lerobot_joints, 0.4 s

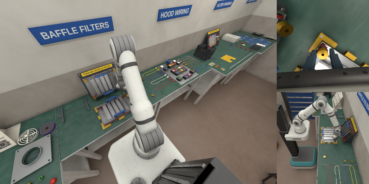R joints 11 42 111 0 27 -142, 549 -97 50, 0 0 -100, -76 -64 0, 33. Torso joints 543. Base. Camera -12 107 769, 53 -36 -77, -56 -83 0
{"j1.pos": 11.3, "j2.pos": 41.9, "j3.pos": 110.8, "j4.pos": 0.2, "j5.pos": 27.4, "j6.pos": -141.5, "grip.pos": 30, "t1.pos": 542.7, "forward.pos": 0.0, "left.pos": 0.0, "turn_left.pos": 0.0}

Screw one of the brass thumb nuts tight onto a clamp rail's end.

{"j1.pos": 11.5, "j2.pos": 42.0, "j3.pos": 110.7, "j4.pos": 1.1, "j5.pos": 27.1, "j6.pos": -141.2, "grip.pos": 13, "t1.pos": 542.7, "forward.pos": 0.0, "left.pos": 0.0, "turn_left.pos": 0.0}
